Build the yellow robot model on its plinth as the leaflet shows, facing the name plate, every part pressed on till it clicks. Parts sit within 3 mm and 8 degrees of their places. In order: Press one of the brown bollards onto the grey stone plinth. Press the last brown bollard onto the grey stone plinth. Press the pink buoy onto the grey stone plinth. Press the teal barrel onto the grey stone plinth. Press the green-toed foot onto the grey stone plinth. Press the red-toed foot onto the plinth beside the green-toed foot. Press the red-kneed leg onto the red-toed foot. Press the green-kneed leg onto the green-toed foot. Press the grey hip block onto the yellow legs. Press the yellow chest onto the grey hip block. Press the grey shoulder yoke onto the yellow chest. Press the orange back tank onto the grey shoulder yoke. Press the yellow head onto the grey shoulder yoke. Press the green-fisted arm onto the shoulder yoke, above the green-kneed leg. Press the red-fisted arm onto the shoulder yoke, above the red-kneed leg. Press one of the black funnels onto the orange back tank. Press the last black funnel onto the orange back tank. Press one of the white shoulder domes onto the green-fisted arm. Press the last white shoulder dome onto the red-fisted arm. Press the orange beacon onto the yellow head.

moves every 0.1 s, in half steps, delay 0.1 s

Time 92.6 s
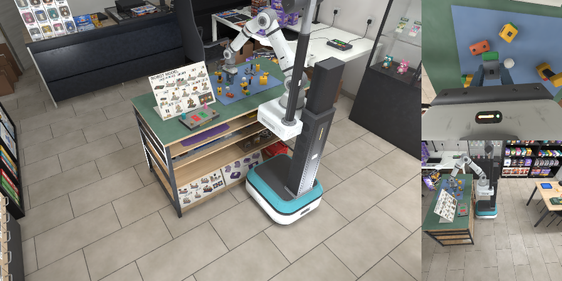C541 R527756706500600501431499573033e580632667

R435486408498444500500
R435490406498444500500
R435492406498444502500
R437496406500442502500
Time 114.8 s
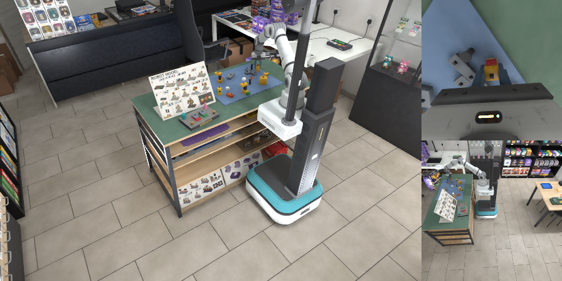C541 R593772796500600500600500496027e608667717

R496460496500498500500
R483442479500486500500
R463442450500466500500
R444452425500452500500
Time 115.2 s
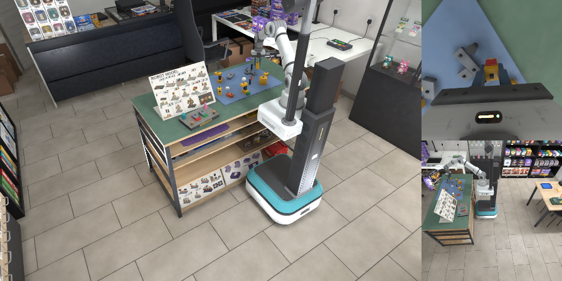C541 R591764793500600500600500502027e608663714

R437464414500444500500
R437472412498442500500
R435478412498442500500
R433480410498442500500
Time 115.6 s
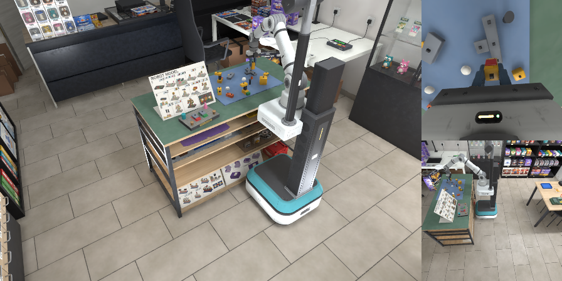C541 R578757777500600500592500540027e602650704

R433484410500442500500
R433486410500442500500
R433486410498442500500
R433488412498442500500
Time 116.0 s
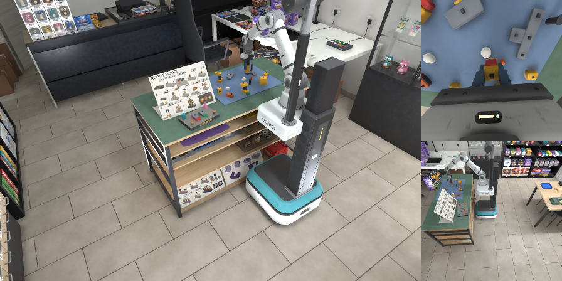C541 R564754759501600501569499573027e596641693

R435488412498442500500
R435490410500442500500
R433490408500442500500
R433492408500442500500
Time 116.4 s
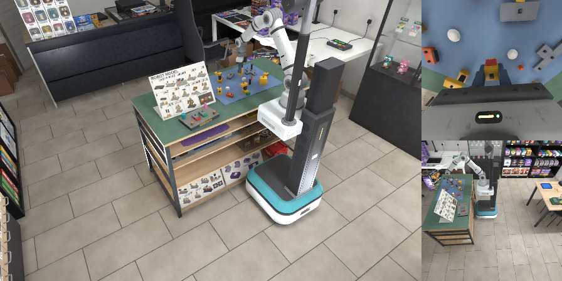C541 R550752741501600501534499594027e591636683

R433492408498442500500
R433492410498442500500
R433492408498442500500
R433494408500442502500
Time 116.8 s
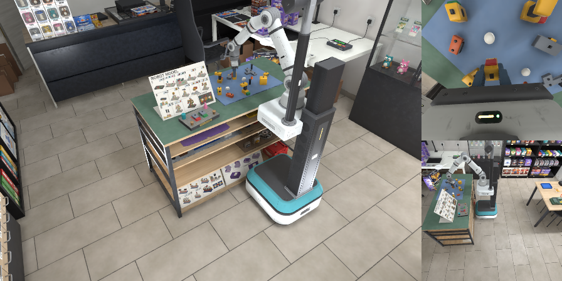C541 R536751723501600501494499600027e585632673

R435494408500442502500
R435496408498440500500
R435496408498440500500
R435496408498442500500
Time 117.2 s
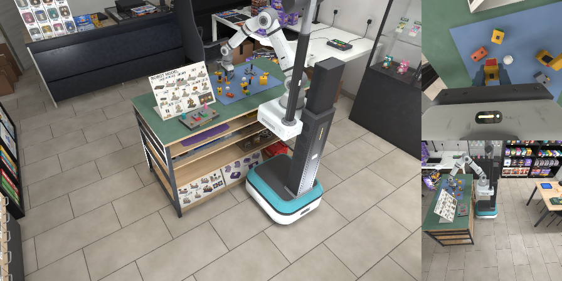C541 R523750705501600501454499589027e580631664

R435496408500442500500
R435496408500442500500
R435498408498442502500
R437498408498442502500
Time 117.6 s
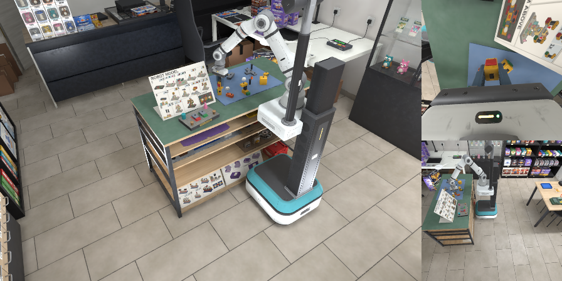C541 R508749684500600501420499560027e573631654

R437500408498442500500
R437500408500442500500
R437500408500442500500
R439500409498442500500
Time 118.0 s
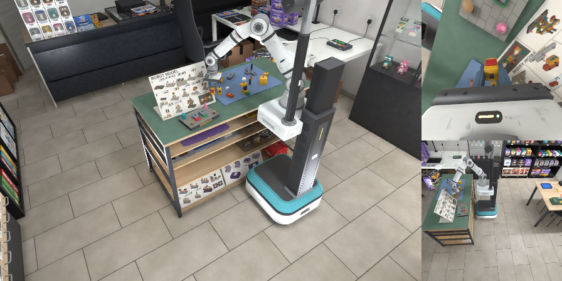C541 R495749666500600501403500523027e566634646

R437502410498442500500
R437504410498442502500
R439504411500442502500
R439506411500442500500
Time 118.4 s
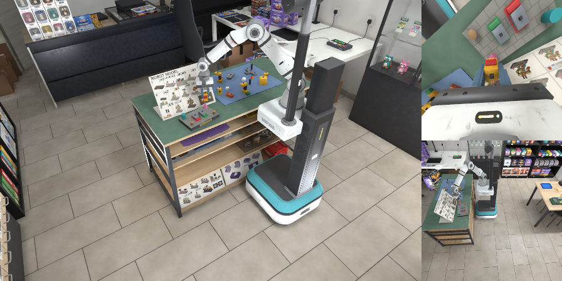C541 R483749651500600501401500487027e560638640

R439508413498442500500
R440512417498444500500
R448516425498450502500
R461524444500462502500
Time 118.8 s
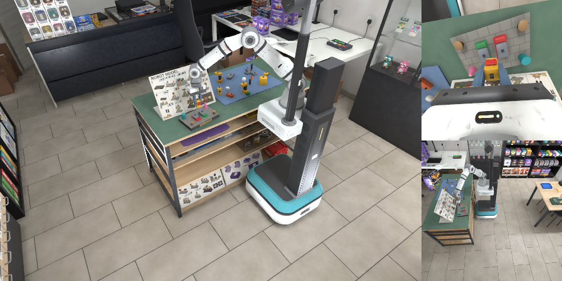C541 R471751634500600500414500450027e552645632

R478536469500478500500
R491534489
R498520498
hold
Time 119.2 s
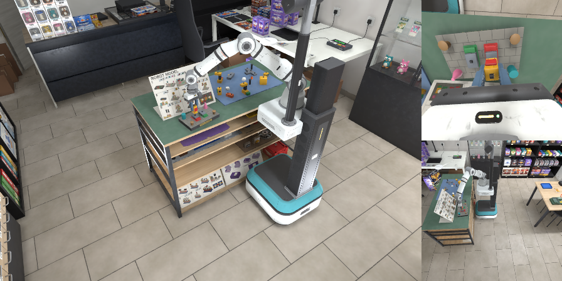C541 R467757628500600500421500438027e547651629

hold
hold
R502508500
R502516500498500502500
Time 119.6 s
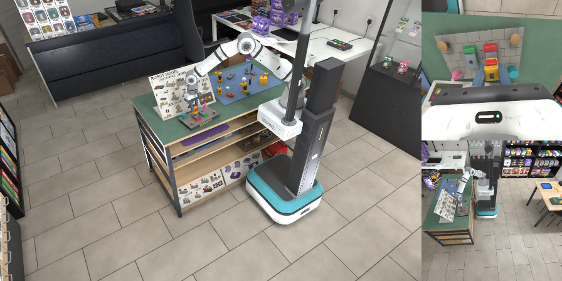C541 R467758628500600500421500438027e546651629

R502522500
R500518502
R500518500
R500520500
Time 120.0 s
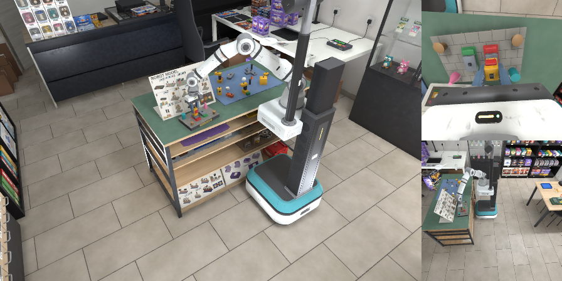C541 R467762628499600499421499438027e545653629

R500522500
R500526500
R500528500
R500524500
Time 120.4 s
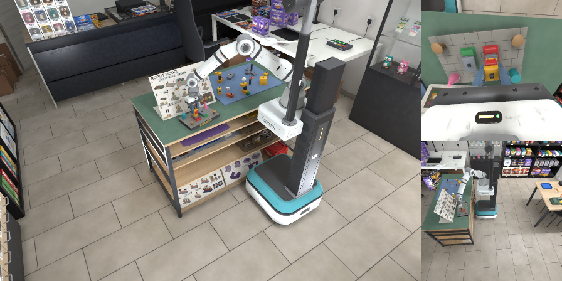C541 R467763628499600500421499438027e545653629

R500514500500500500500
R500504500
R500502500
hold
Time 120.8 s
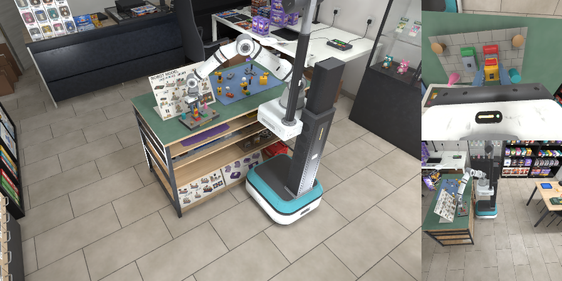C541 R467763628499600500421499438027e545653629

hold
R500502500500500500519
hold
hold
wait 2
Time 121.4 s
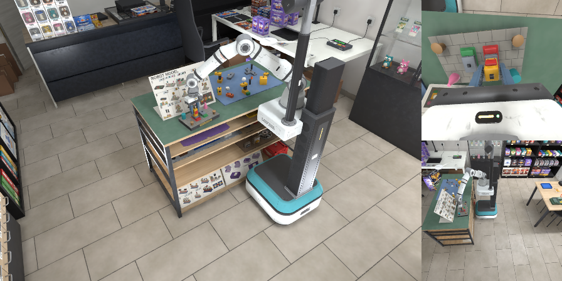C541 R467763628499600500421499438041e545653629

hold
R500486500
R500460500
R505436510500508500500
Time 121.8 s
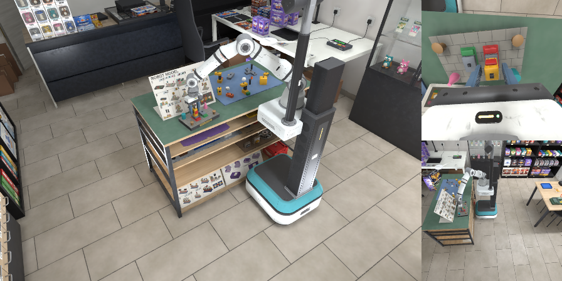C541 R467761628499600500421499438046e545653629

R515424527500522500500
R527432550500538500500
R536450566500554500500
R542470576500562500500
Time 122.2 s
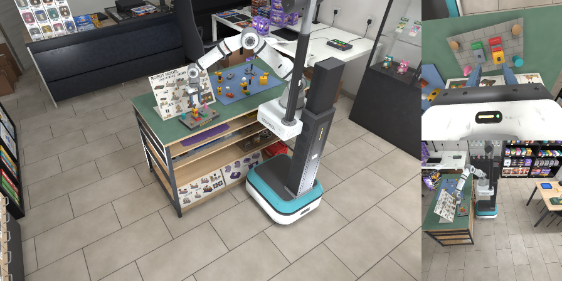C541 R471748634499600500411499454046e551645631

R544480580500566500500
R544484582500566498500
R544486582500568498500
R544490582500566500500
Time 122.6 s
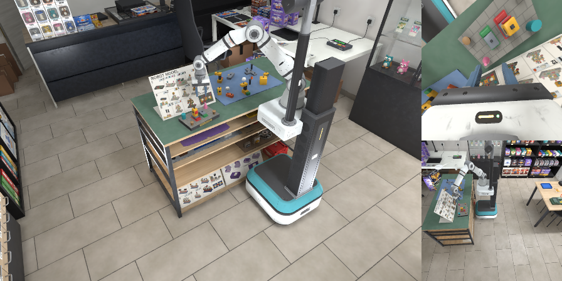C541 R481743652499600500400499504046e560638640

R544490582500566500500
R544492584500566500500
R544496584500568498500
R544500584500568498500
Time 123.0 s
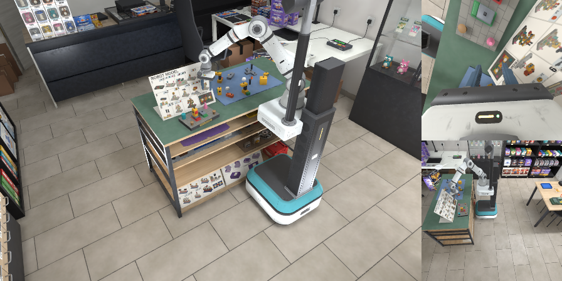C541 R490742669499600500413499548046e566634647

R544500584500566500500
R544502584500566500500
R544504584500566500500
R544510584500566498500
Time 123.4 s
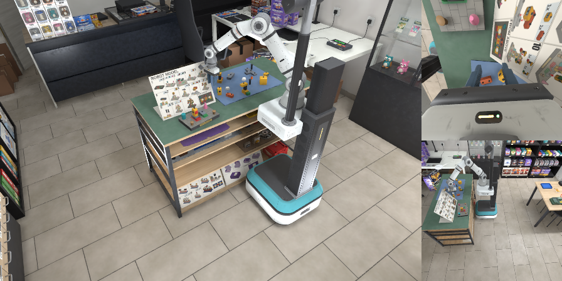C541 R497742684499600500439500579046e569633652

R542516584500566498500
R540522578500562498500
R536528568502554500500
R529532552502542500500
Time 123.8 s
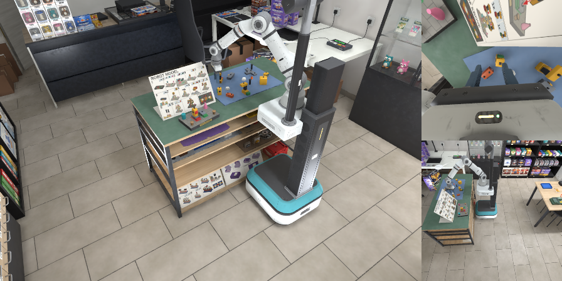C541 R506746700500600499479501598046e572634660

R518538535502528500500
R509532519500514500500
hold
R502502502
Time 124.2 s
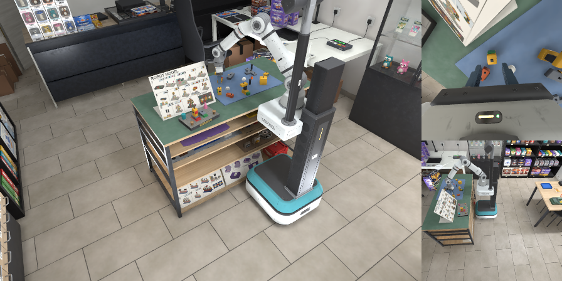C541 R509753706499600500497500600046e571637666

hold
hold
R500524498
R500550498
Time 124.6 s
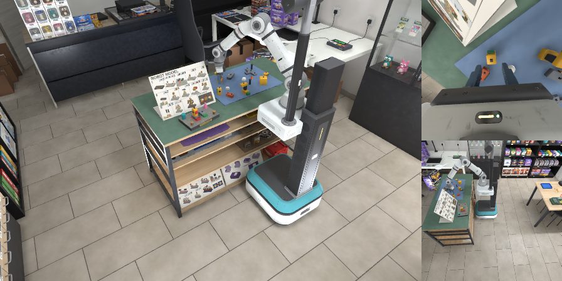C541 R509753707499600500496500600046e571637666

R500574498
R500578500
R502568500
R502550500
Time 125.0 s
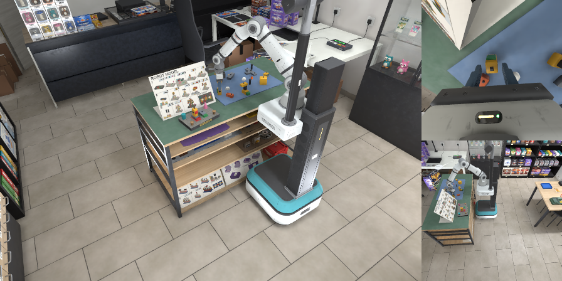C541 R509767706500600500496500600046e566643669

R502526500502502500500
hold
R500500500500500500500
hold
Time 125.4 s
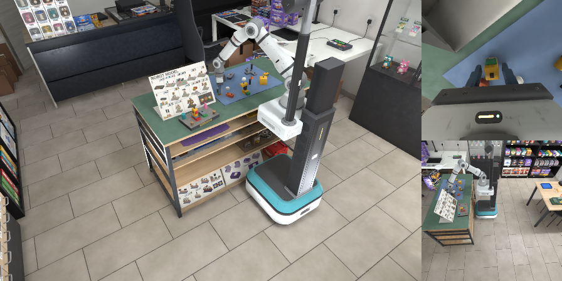C541 R510772706500600501497499600046e563646671

R500500500
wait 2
R500500500500500500460
R500500500500500500460
R500498500500500500460
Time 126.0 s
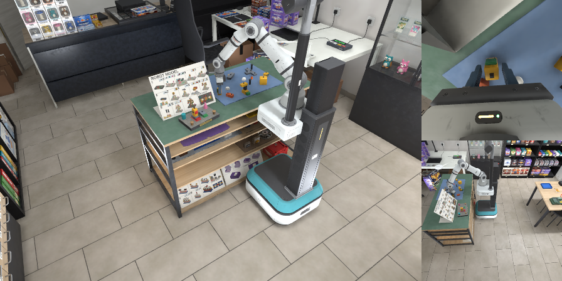C541 R510772706500600500497500600046e563646671

R500498500500500500460
R500498500500500500467
R500500500
R500496500
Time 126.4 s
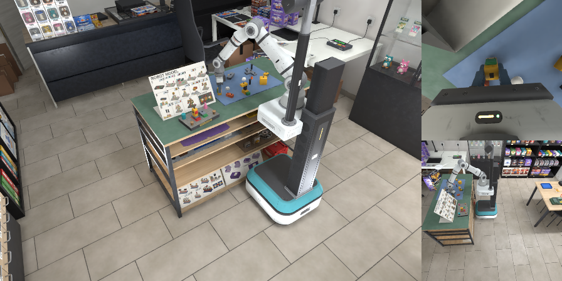C541 R509772706500600500497500600027e563646671

R500474498
R500448492500494500500
R500430466500476500500
R501432436500456500500
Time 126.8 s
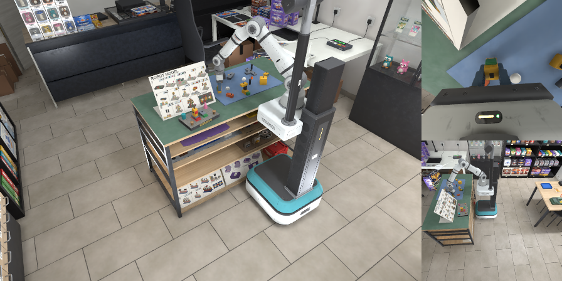C541 R509765705499600500494500600027e565644669

R501444416500440500500
R501458408500432498500
R499468408500428498500
R495474410500426500500
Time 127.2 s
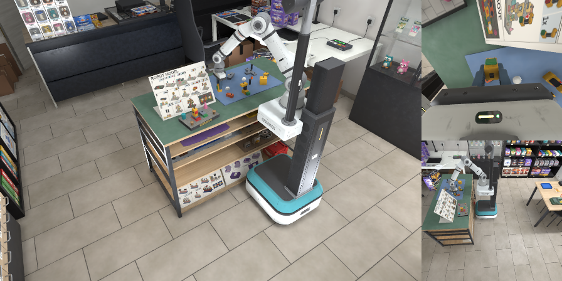C541 R509755689500600501454499589027e570635659

R491478411498424500500
R485482415498424500500
R474486419498424500500
R466488422500424500500
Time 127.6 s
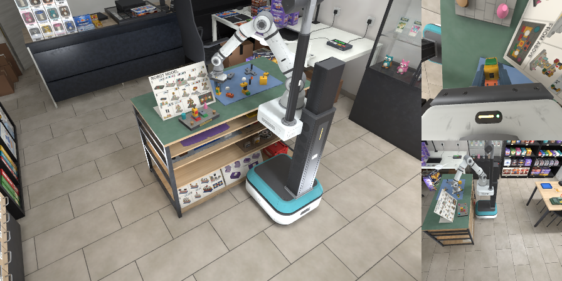C541 R507751671500600501415499553027e572630649

R458490426500424500500
R452494427500424500500
R444498429498424500500
R440502431498426500500
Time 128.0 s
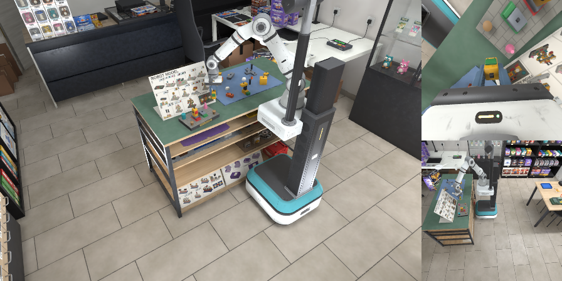C541 R498749656500600501400500503027e569631642

R436504432498430500500
R433508434500432502500
R437516439500438502500
R445524447500448500500
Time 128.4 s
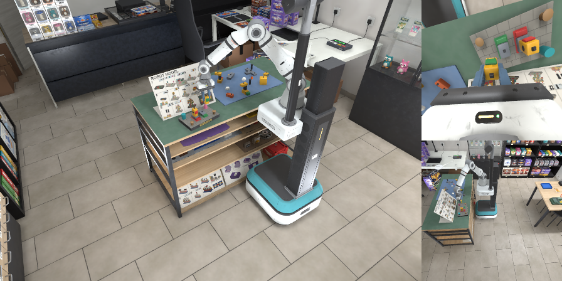C541 R485750643500600500411500455027e561637636

R466536468498468500500
R485540485498484500500
R498530498
hold
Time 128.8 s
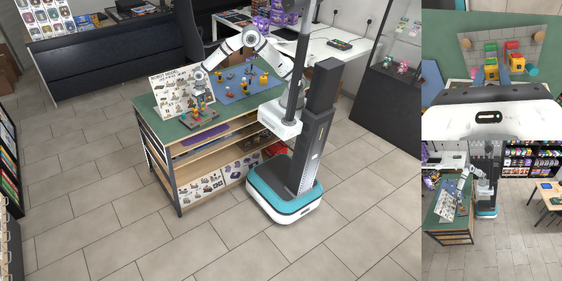C541 R478757637500600500422500438027e553643633

hold
hold
R500508500500502502500
R500516500502502502500
R502520500
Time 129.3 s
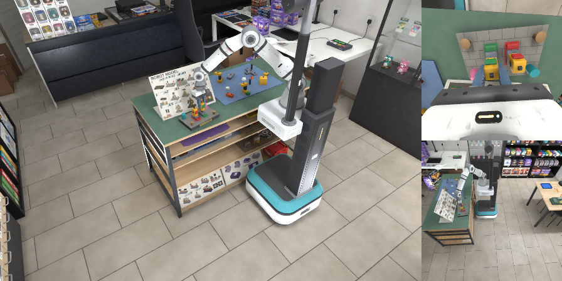C541 R478758637499600500421499438027e553644633

R500518500
R500518500
R500520500
R500522500
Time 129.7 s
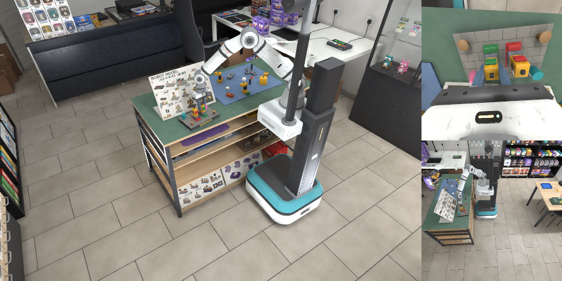C541 R478762637499600500421500439027e551646633

R500528500
hold
hold
R500516500
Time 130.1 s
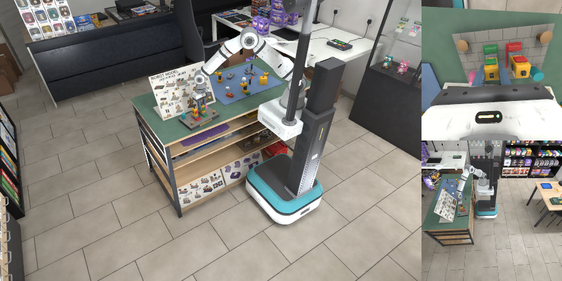C541 R478763637499600500421499439027e550646633

R500504500
R500502500
hold
hold
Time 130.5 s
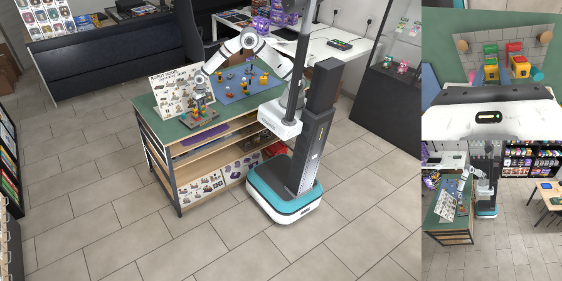C541 R478763637499600500421500439027e551646633

R500502500500500500525
hold
hold
hold
hold
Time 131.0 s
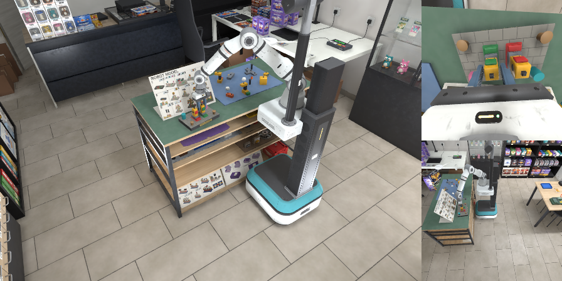C541 R478763637499600500421500439043e551646633

hold
R500486500
R500458500
R509432513500504502500
